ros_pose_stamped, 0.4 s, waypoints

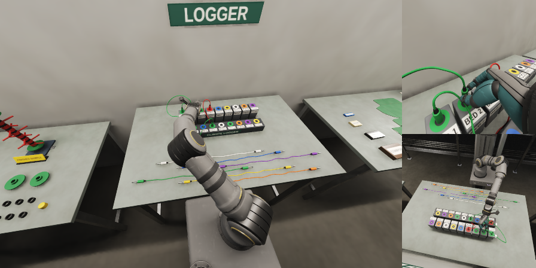R 702 98 989, 59 40 -70, 56 -83 0, 1, tips 12 31 104, 14 51 106, 5 37 53. Base. Camera 15 147 1546, 63 -10 -77, -16 -99 0
pose: {position: {x: 0.7016, y: 0.0978, z: 0.9887}, orientation: {x: -0.882, y: -0.273, z: -0.368, w: 0.112}}
gripper: {position: 0.0008}
thumb: {thumb_x: 0.0124, thumb_y: 0.0308, thumb_z: 0.1043}
index: {index_x: 0.0142, index_y: 0.0509, index_z: 0.1063}
middle: {middle_x: 0.0055, middle_y: 0.0375, middle_z: 0.0534}
base: {forward: 0.0000, left: 0.0000, turn_left: 0.000}

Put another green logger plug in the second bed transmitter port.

pose: {position: {x: 0.6999, y: 0.1001, z: 0.9647}, orientation: {x: -0.882, y: -0.280, z: -0.363, w: 0.108}}
gripper: {position: 0.0000}
thumb: {thumb_x: 0.0168, thumb_y: 0.0624, thumb_z: 0.0878}
index: {index_x: 0.0197, index_y: 0.0183, index_z: 0.0877}
middle: {middle_x: 0.0054, middle_y: 0.0375, middle_z: 0.0546}
base: {forward: -0.0001, left: -0.0001, turn_left: 0.000}
